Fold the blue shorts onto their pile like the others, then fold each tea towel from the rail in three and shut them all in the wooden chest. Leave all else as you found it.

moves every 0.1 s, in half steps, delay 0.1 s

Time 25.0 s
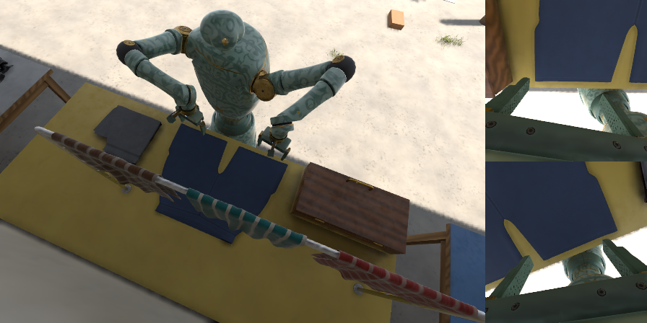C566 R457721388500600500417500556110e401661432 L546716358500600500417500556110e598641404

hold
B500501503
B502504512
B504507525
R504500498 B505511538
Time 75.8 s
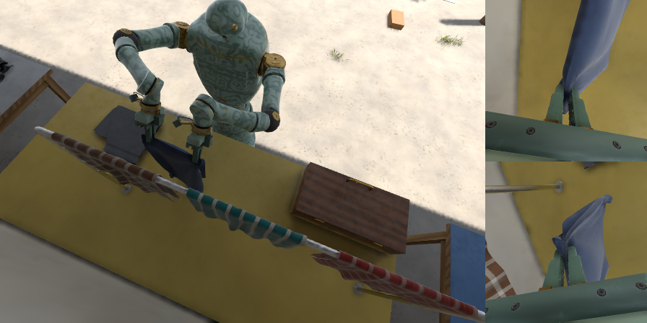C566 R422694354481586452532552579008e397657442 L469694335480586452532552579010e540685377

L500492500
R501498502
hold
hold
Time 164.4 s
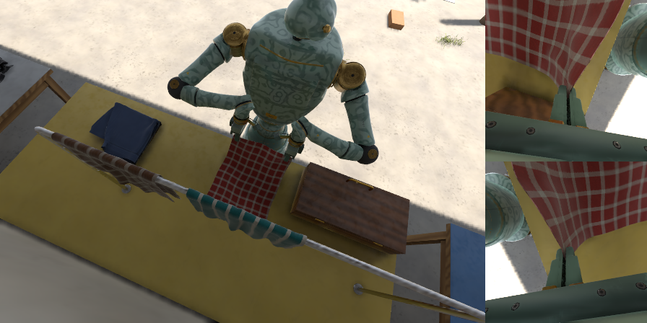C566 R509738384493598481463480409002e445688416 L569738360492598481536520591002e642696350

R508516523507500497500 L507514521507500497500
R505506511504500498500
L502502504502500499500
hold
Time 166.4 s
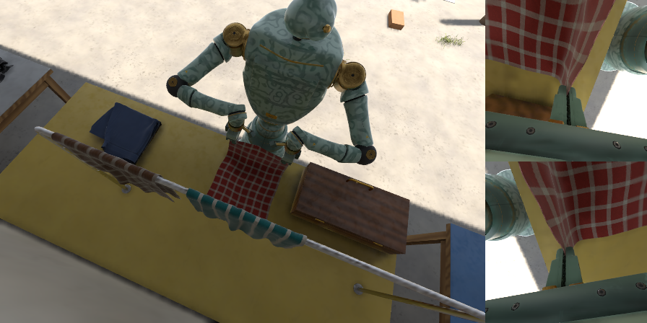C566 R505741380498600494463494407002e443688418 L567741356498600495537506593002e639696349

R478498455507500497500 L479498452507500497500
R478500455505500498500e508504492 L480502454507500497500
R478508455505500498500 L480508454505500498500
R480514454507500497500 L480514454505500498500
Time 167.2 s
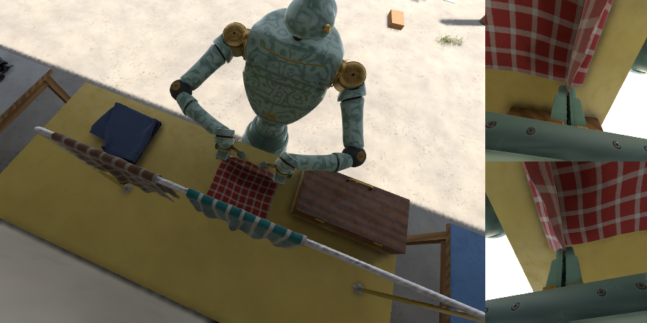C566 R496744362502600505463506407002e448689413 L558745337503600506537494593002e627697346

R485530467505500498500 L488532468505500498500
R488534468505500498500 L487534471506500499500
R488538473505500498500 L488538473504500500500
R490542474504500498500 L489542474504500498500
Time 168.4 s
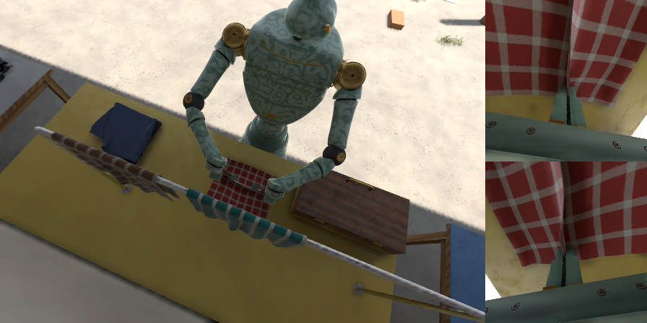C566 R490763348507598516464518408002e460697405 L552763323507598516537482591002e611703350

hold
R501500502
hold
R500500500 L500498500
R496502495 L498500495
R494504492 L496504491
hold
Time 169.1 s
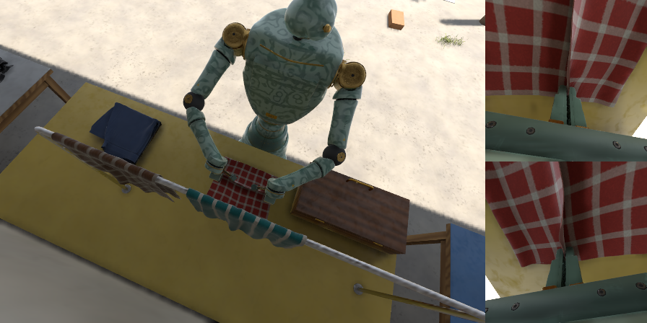C566 R489763348506598516464517408002e461697405 L552763322507598516536482591002e611703350

R497500499
hold
hold
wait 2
R497498493498500501521 L497498493498500501521
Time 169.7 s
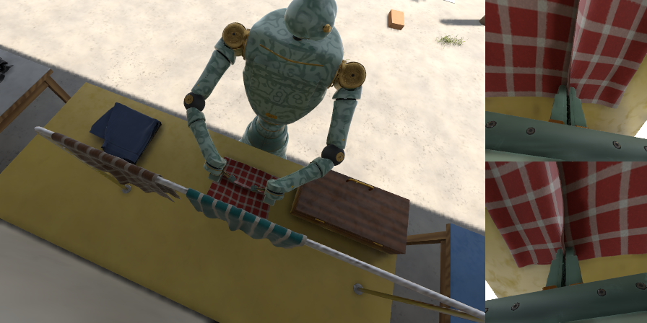C566 R489764347507598516464517408002e461697405 L552764322507598516537482591002e610703350

R495496485496500502539 L495498483496500502539
R495496483495500502500 L492496482495500502500
R495496485495500502500 L494496487495500502503
R495492489495500502503 L496492491495500502500
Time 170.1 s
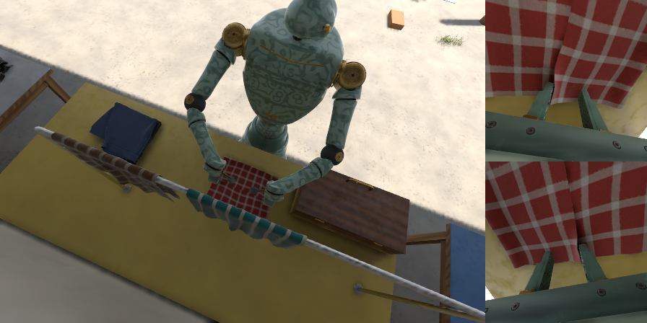C566 R488764344506599514464515408041e462696404 L551764319506599514537485592041e609702349

R496488491495500502506 L496488491495500502503
R497484493493500503500 L497486493493500503500
R498482495493500503503 L497482493493500503503
R498478496495500502500 L498478495495500502500
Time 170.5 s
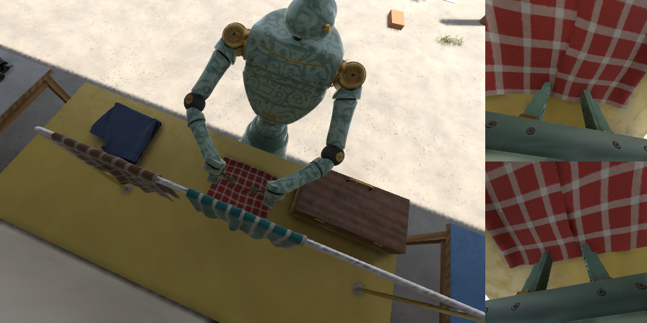C566 R487762342504599510464511407047e461696404 L550762317504599510537489592047e609702349

R498478496496500502500 L498478496496500502500
R499486498 L499486498496500502500
L500494500
R501498502 L501498502
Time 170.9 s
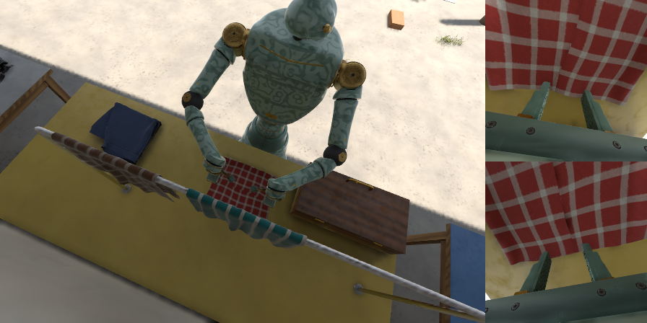C566 R486758341502600507463507407050e460694404 L549758316503600506537493593050e611701348

hold
R500498500498500501500 L500498500
R498494495 L498494496
R496490486498500501500 L496490491498500501500
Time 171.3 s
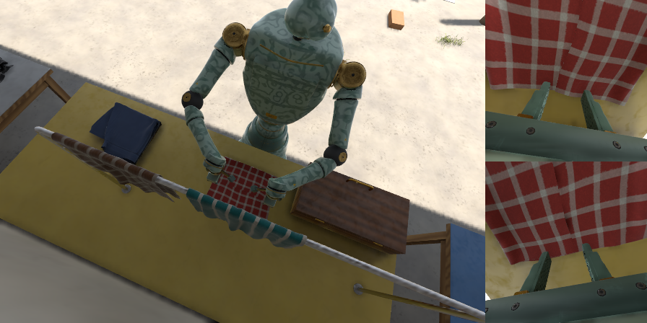C566 R486758341502600506463507407050e459694404 L549758316503600506537493593050e611701348

R494486476496500502500 L493486484495500502500
R490484467493500503500 L489484476493500503500
R487486460493500503500 L487486471493500503500
R487490456492502501500 L485490467493500503500
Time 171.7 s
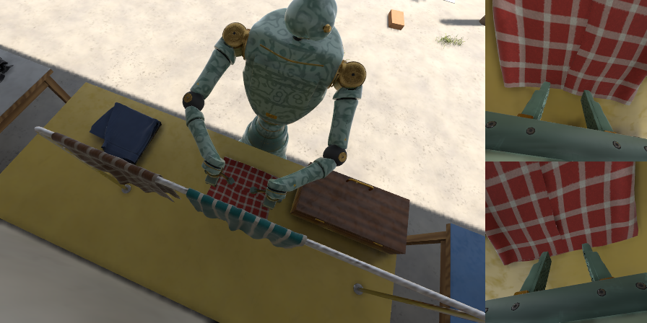C566 R485755335501600503463503407050e461693402 L548755312501600503537497593050e610699347

R488496457494500501500 L486496469
R490502463496500502500 L486502473
R492504473 L489504481
R496504480 L492504486
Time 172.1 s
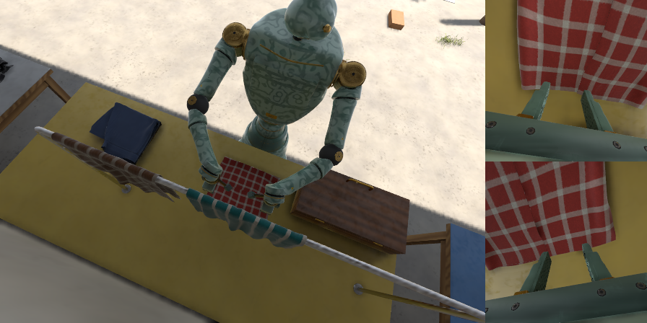C566 R482755327500600500463500407050e466691397 L545755305500600500537500593050e605697347

R498502490
hold
hold
hold
hold
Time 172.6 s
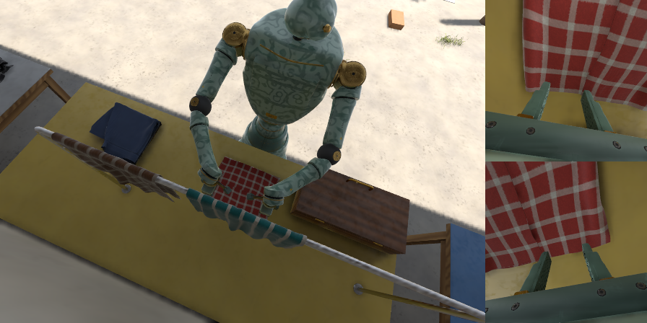C566 R482755325500600500463500407050e469690395 L544755304500600500537500593050e602697347

B503500500
B507500500
B512500500
B515500500
B519500500
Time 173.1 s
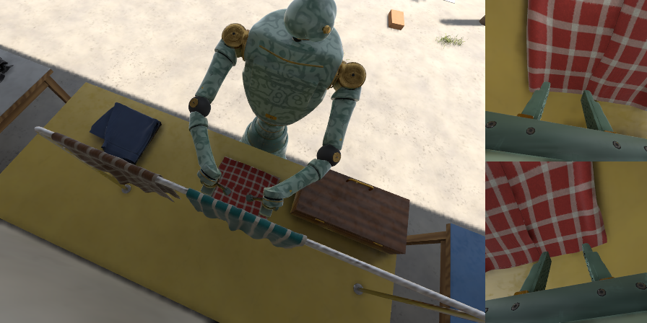C566 R481755323500600500463500407050e468690393 L543755302500600500537500593050e601697344

B520500500
B520500500
B519499500
B516499500
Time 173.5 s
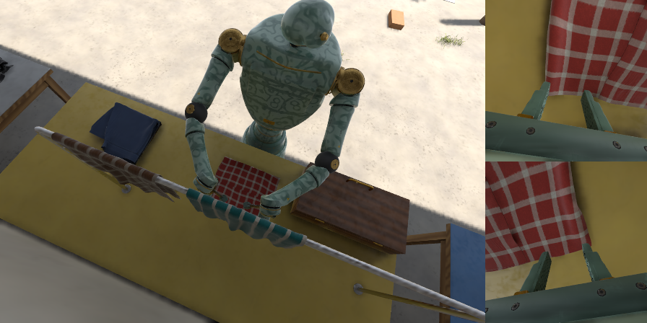C566 R478755315500600500463500407050e465690386 L540756294500600500537500593050e599697337

B512500500
B508500500
hold
hold
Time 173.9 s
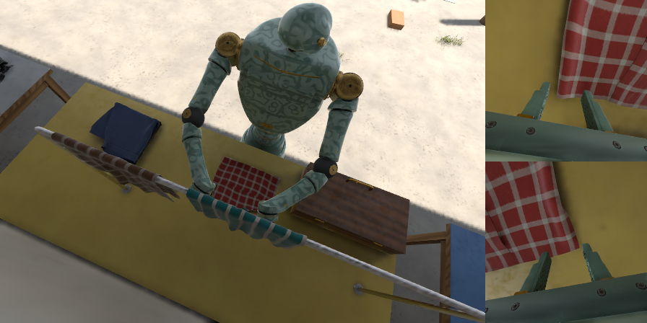C566 R476755310500600500463500407050e463690381 L538755289500600500537500593050e596697332

hold
hold
hold
hold
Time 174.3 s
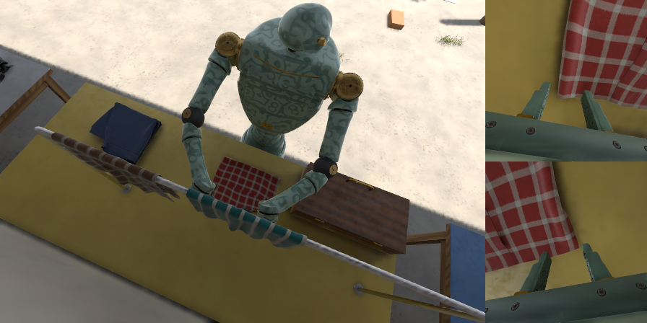C566 R476755310500600500463500407050e463690380 L538755289500600500537500593050e596697332

hold
R497504499 L502504499
R497510497502500499500 L500510496502500499500
R495518493 L501518493
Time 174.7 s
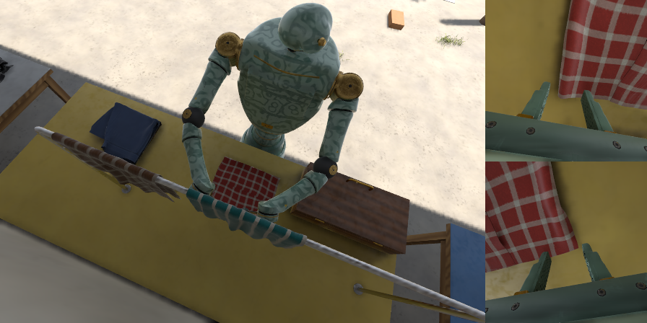C566 R475756310500600500463500407050e463690380 L538756289500600500537500593050e596697332

R492524492504500498500 L500522491504500498500
R494530492504500498500 L501528493
R495534493 L502532495502500499500
R498532495502500499500 L501532497502500499500
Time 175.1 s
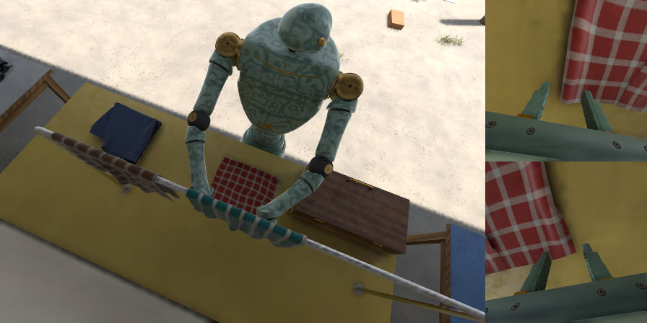C566 R474762308501600503463503407050e469691378 L538761287501600503537497593050e592696333

R498528496 L500528500
R499522498 L500520500
R500516500 L500514500
L500506500
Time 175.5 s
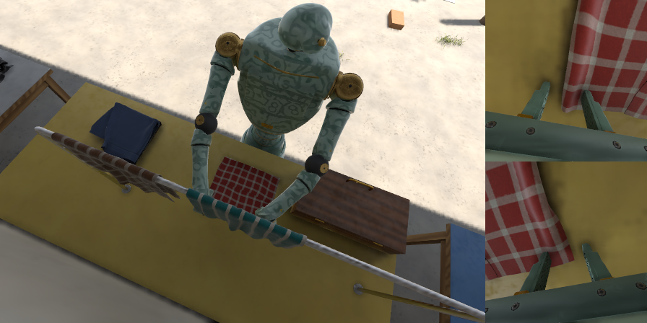C566 R473767308502600504463504407050e476691375 L538767287501600503537496593049e588697334

R500502500
hold
hold
hold
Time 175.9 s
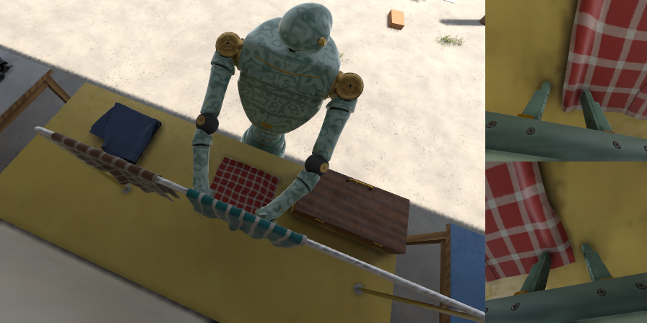C566 R474768308502600503463504407050e478691374 L538767287501600503537497593049e588697334

hold
R499500498
R499502498
hold
R499502498
hold
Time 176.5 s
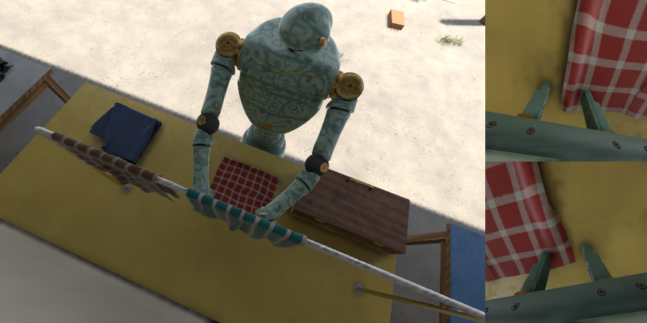C566 R474768308502600503463504407049e478690374 L538767287501600503537497593049e588697334

hold
R501502502500500500495 L502504504502500499495
R502504504500500500489 L502504505502500499489
R502504505 L503504507
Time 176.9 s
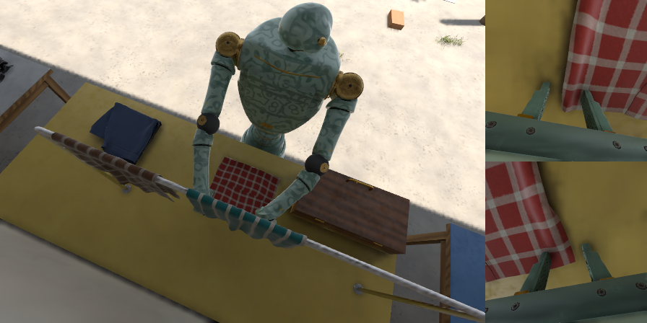C566 R473768308501600503463503407045e478691374 L538767287501600503537497593045e588697334

R504504509500500500495 L505502511502500499494
R504504509 L505502511
R502504510500500500494 L504502509502500499494
R502504510 L504502509
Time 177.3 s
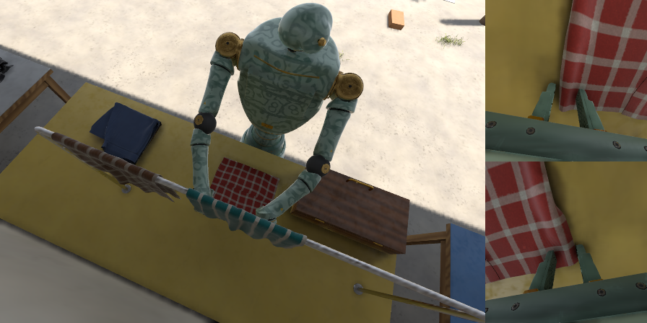C566 R474768308501600503463503407033e475692376 L538767288501600503537497593033e590698334

R503504507502500499494 L504502509500500500494
R503504507 L503502507
R503504507500500500495 L505504507502500499494
R501504508 L503504507
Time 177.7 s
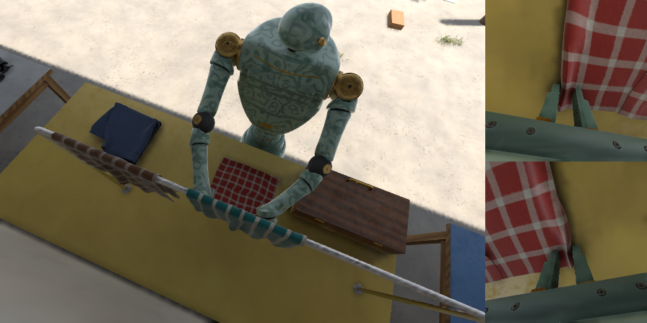C566 R475768310501600504463504407021e473693377 L539767289501600503537497593021e592699334

R501504508500500500495 L503504507500500500494
R503504507 L503504507
R503504507500500500497 L505504507500500500497
R501504508 L505504507
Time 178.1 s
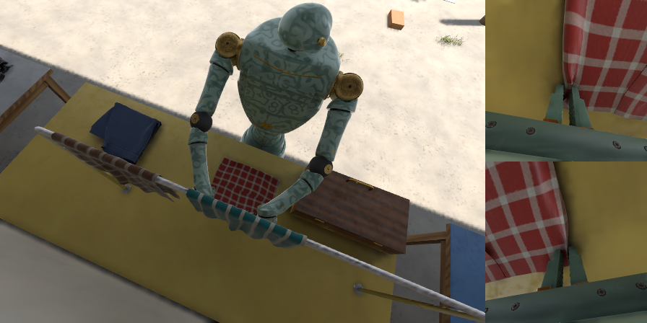C566 R475768311501600503463503407010e471694379 L539767290501600503537497593010e594700335

R501504508 L505504507499500498495
R501504508 L503504507
R501504508 L505504507502500499500
R501504506
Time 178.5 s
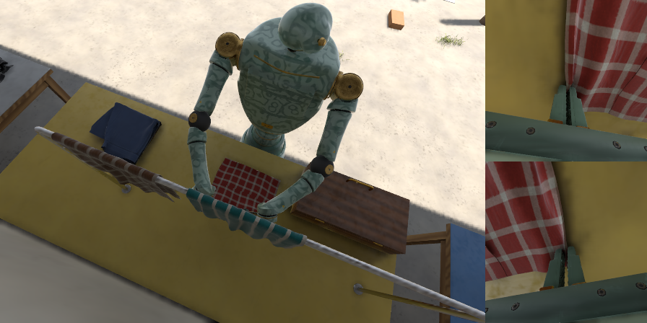C566 R475768312501600503463503407006e469695380 L540767291501600502537497593003e595701335

hold
hold
hold
L502504504
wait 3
R501494502 L503496501
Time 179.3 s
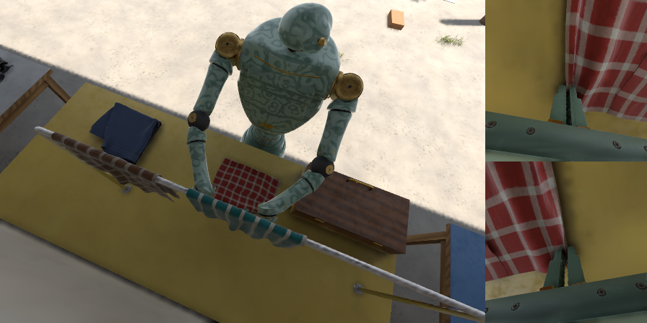C566 R476768313501600503463503407006e468695380 L540767292501600503537497593003e595701335

R500484504 L503486501498500501500
R501470506498500501495 L501472502
R504458509496500502500 L502462504496500502500
R506452513496500502500 L501456506496500502500
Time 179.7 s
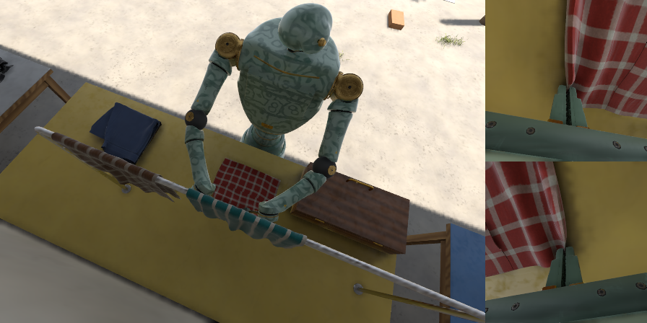C566 R476764313501600502463502407002e465695382 L540763292501600502537498593003e597701334

R505452517496500502500 L503454507496500502500
R508456523496500502500 L506456513496500502500
R511460530496500502500e460486522 L509460520496500502500
R514462537496500502500 L511462530496500502500
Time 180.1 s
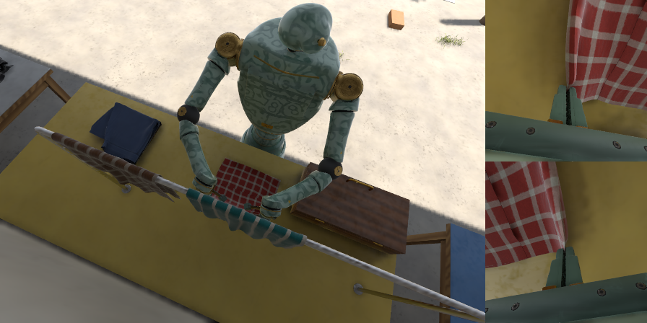C566 R477754317499600499463498407002e457693385 L541754294499600499537501593003e603699332

R518464545496500502500 L515464539496500502500
R520468550496500500500 L519468548496500502500
R521474552496500500500 L521474552496500502500
R521482552496500502500 L521482552496500502500
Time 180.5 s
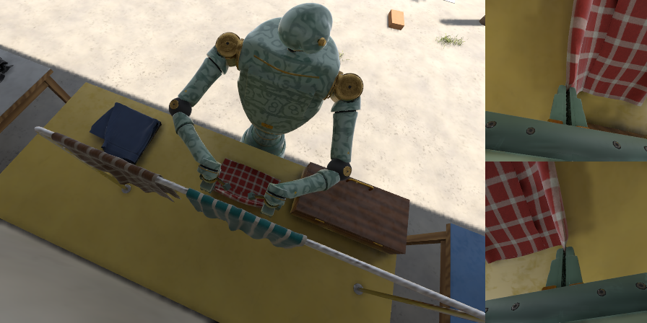C566 R481747326498600495463494407002e449691391 L544747302498600495537505593003e611699332

R521490552 L520490550
R520498550496500502500 L520500550496500500500
R519504553496500502500 L521506552496500500500
R520510555496500502500 L522510554496500502500
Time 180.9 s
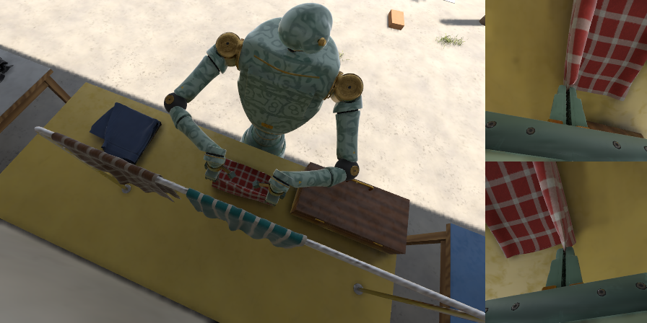C566 R485746337497600492463491407002e443690397 L548745313497600492537509592003e620699332

R522514554496500502500 L522512554496498502500
R522516549495500502500 L521516552495500502500
R519518548495500502500 L519518548495500502500
R517522543495500502500 L518522545496500502500
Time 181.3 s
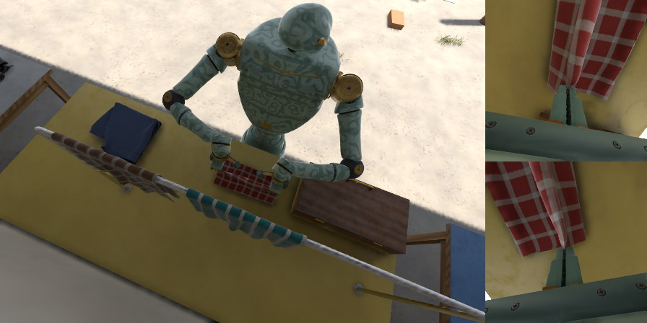C566 R490749348495599488463487408002e440692402 L553748324495599488537513592003e626702335

R515526539496500502500 L515524539495500502500
R514532536495500502500 L514532536495500502500
R515538533495500502500 L514538531495500502500
R512542527495500502500 L512540527495500502500
